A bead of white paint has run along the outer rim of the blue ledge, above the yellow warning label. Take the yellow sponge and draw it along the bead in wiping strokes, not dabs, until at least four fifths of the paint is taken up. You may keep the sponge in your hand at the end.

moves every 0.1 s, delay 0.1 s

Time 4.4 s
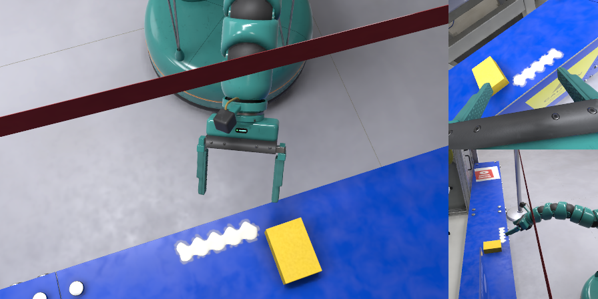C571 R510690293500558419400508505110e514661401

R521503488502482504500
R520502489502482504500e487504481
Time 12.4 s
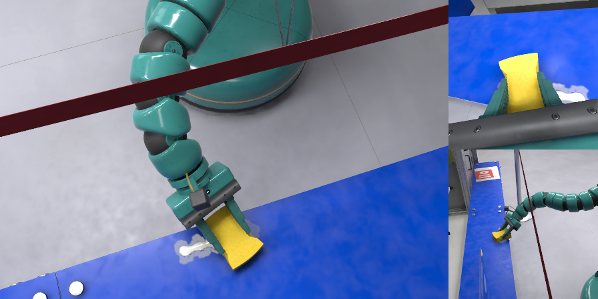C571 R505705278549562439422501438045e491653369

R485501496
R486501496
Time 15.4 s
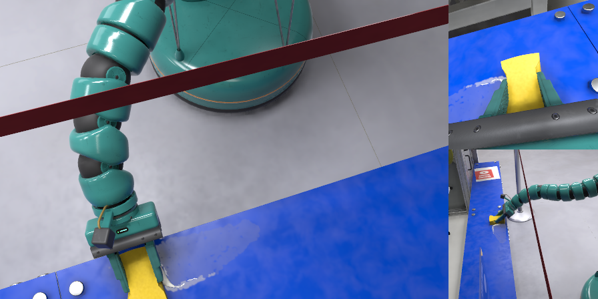C571 R471704261524562426405500469045e472650361

R523502509
R522501508
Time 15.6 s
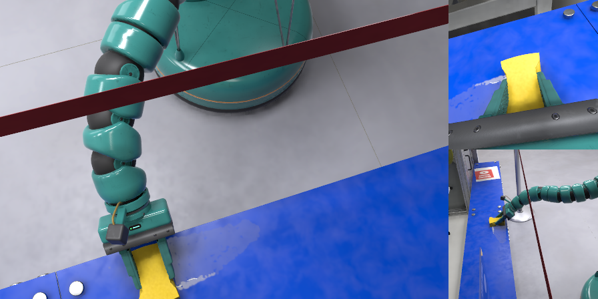C571 R475705263524562426405500469045e477650362

R523501508
R524501508e522504507
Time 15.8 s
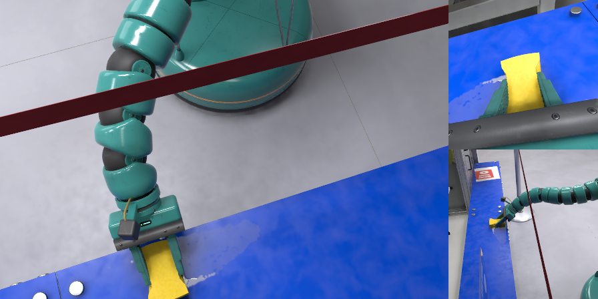C571 R480705264524562426405500469045e481650363

R523501508e519508508
R523500507e519505508
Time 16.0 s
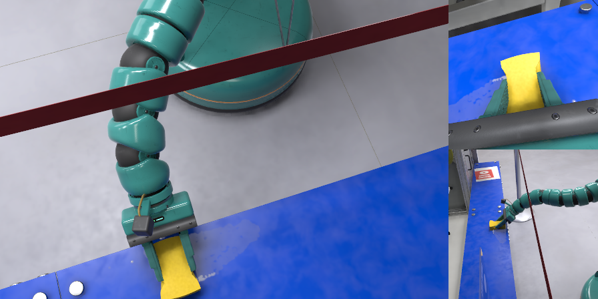C571 R484705266524562426405500469045e486651365

R524501508e518504508
R523501508e517505509
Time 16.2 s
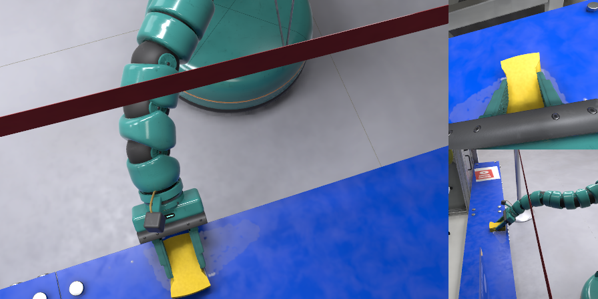C571 R488705267524562426405500469045e490652367

R524501508e516503508
R524501508e516502508
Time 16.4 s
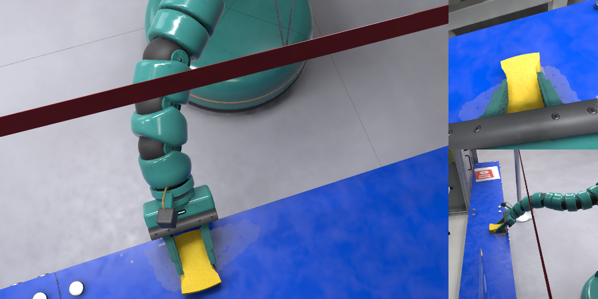C571 R492705268524562426405500469045e491653368

R523501508e515503509
R523501508
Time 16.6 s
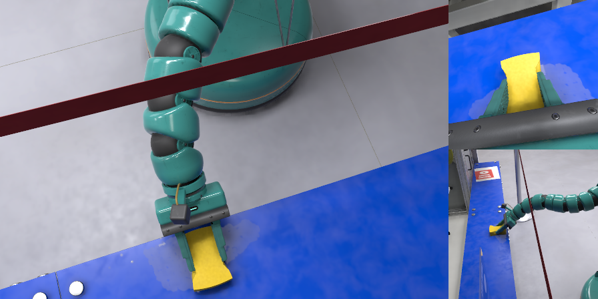C571 R497705270524562426405500469045e497653371

R523501508
R523501508e514502509
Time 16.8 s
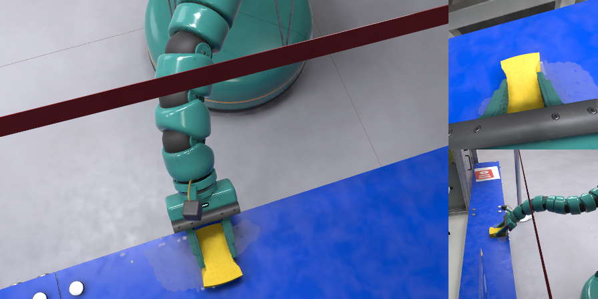C571 R502705272524562426405500469045e500653372

R523500508e512505509
R523500507
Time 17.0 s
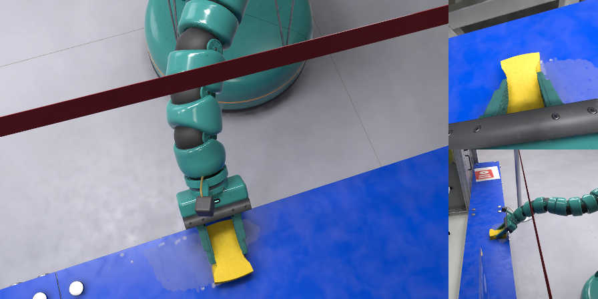C571 R506705273524563426405500469045e502654375

R523501507
R523501508e512502508
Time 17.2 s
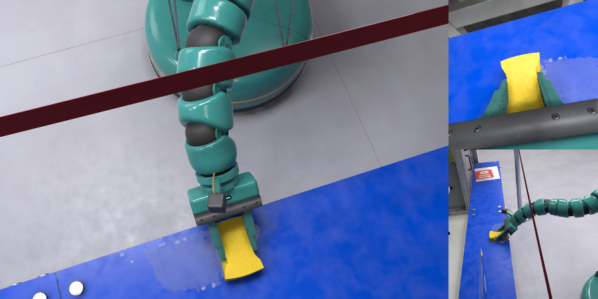C571 R510705274524563426405500469045e505654376

R523501508e511505509
R522500508
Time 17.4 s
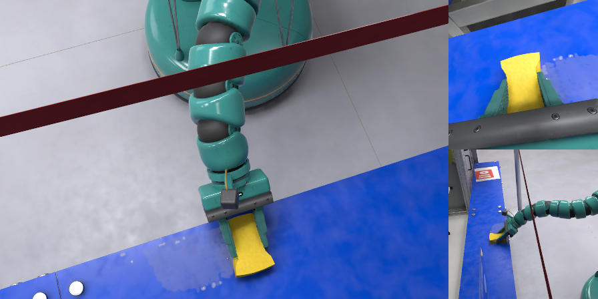C571 R515705276524563426405500469045e507655378

R523499508
R524494508e513497508
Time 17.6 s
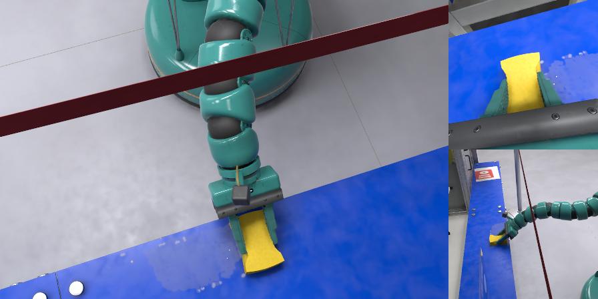C571 R518705277524562426405500469045e509655379

R524488508e513498509
R525480508e514497510
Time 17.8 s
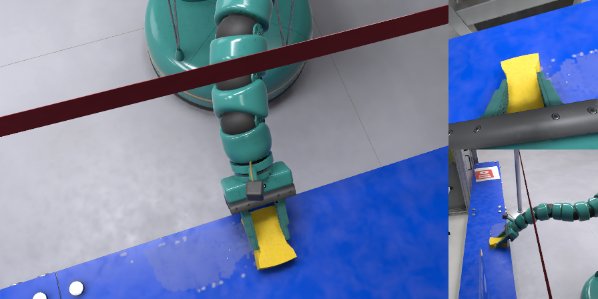C571 R524703279524563426405500469045e513654382

R527476509e515496510
R524478508e513496509
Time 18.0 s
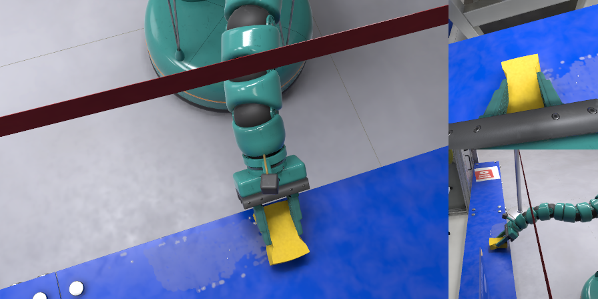C571 R529699280525563426405500468045e515653383

R518482506e511495506
R511490504
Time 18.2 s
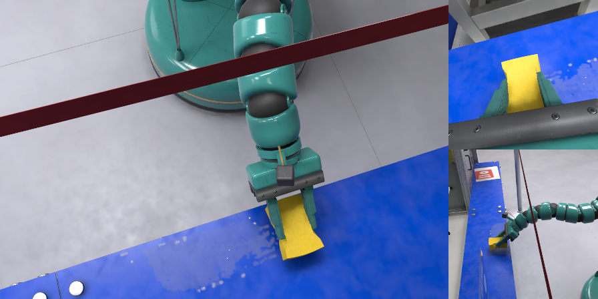C571 R534694282525563426405500469045e519652386

hold
hold
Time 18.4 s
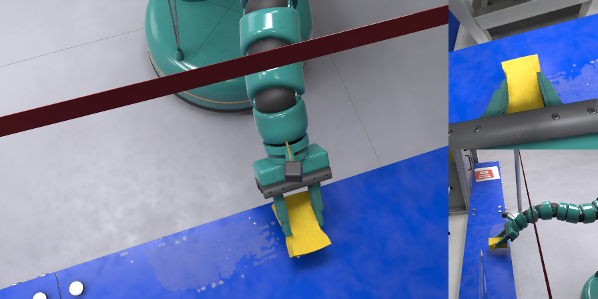C571 R535693282524563426405500469045e519651386

hold
hold
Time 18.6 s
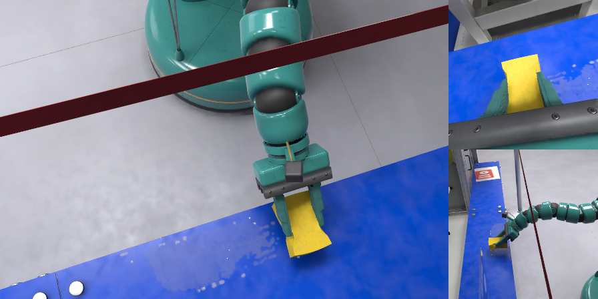C571 R535693282524563426405500469045e519651386

hold
R501499501
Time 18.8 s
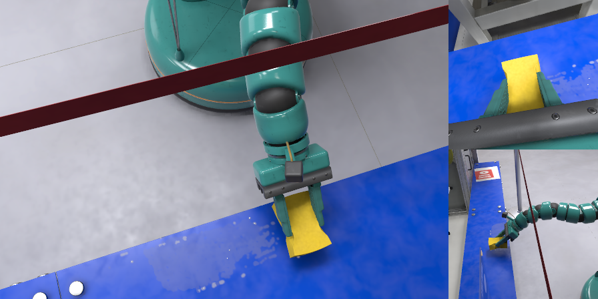C571 R535693282524563426405500469045e519651386

hold
hold
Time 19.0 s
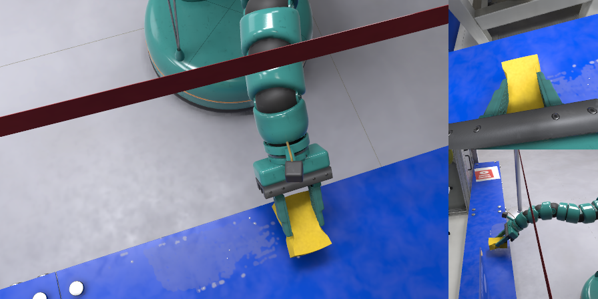C571 R535693282524563426405500469045e519651386

hold
hold
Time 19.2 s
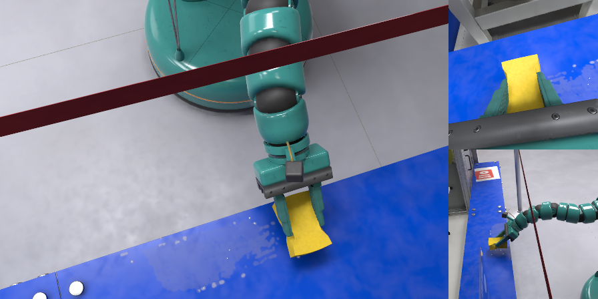C571 R535693282524563426405500469045e519651386

hold
hold
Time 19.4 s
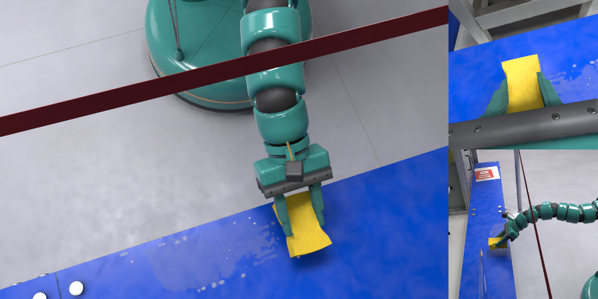C571 R535693282524563426405500469045e519651386

hold
hold
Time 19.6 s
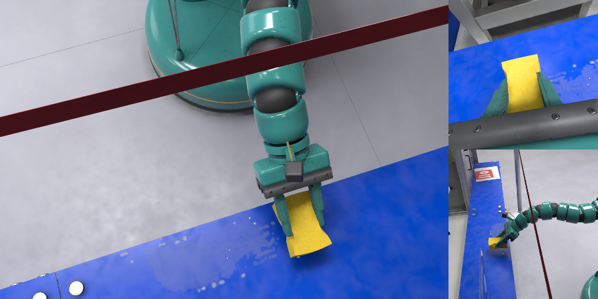C571 R535693282524563426405500469045e519651386

hold
hold
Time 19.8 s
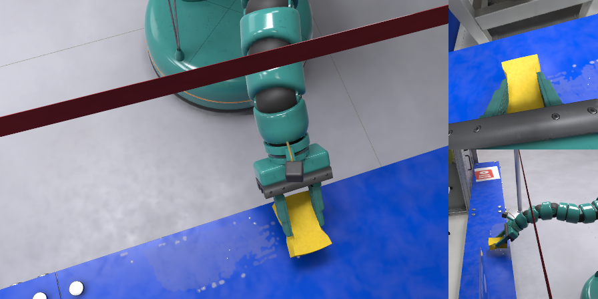C571 R535693282524563426405500469045e519651386

hold
hold
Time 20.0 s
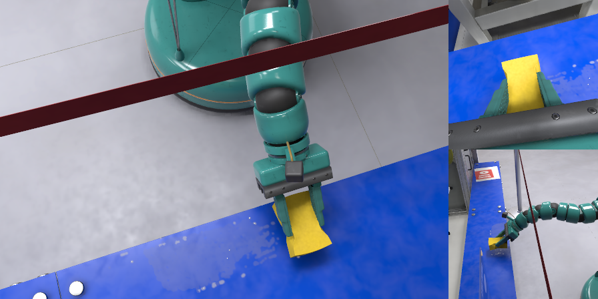C571 R535693282524563426405500469045e519651386

hold
hold
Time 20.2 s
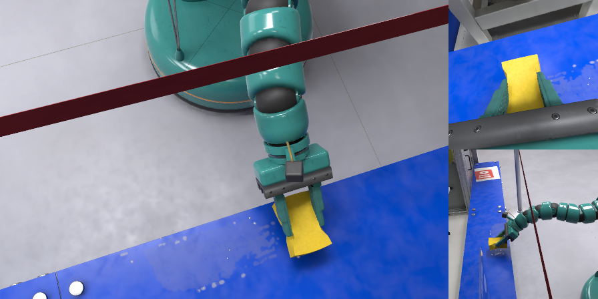C571 R535693282524563426405500469045e519651386

hold
hold
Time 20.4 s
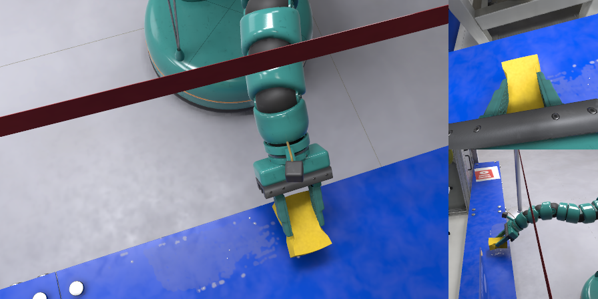C571 R535693282524563426405500469045e519651386

hold
hold
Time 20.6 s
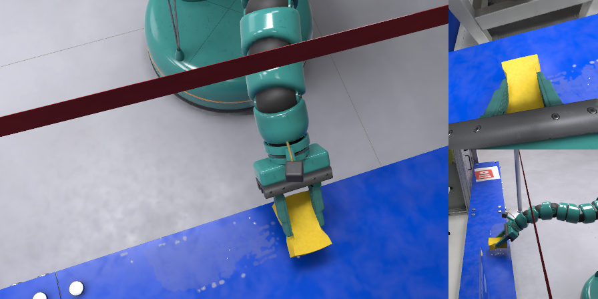C571 R535693282524563426405500469045e519651386

hold
hold
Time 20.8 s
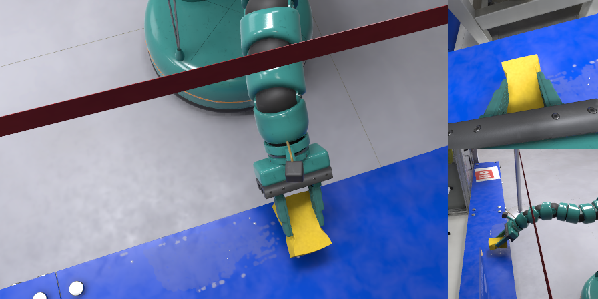C571 R535693282524563426405500469045e519651386

hold
hold
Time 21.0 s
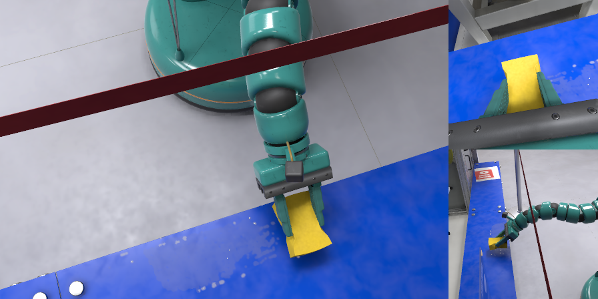C571 R535693282524563426405500469045e519651386

hold
hold
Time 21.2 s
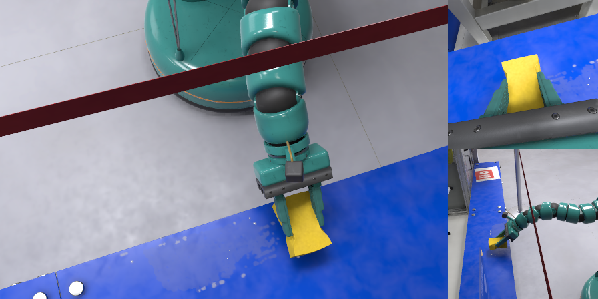C571 R535693282524563426405500469045e519651386

hold
hold
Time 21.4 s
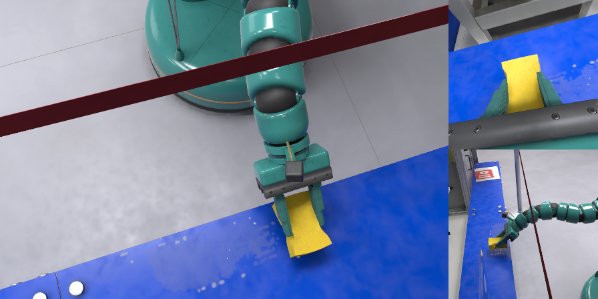C571 R535693282524563426405500469045e519651386

done
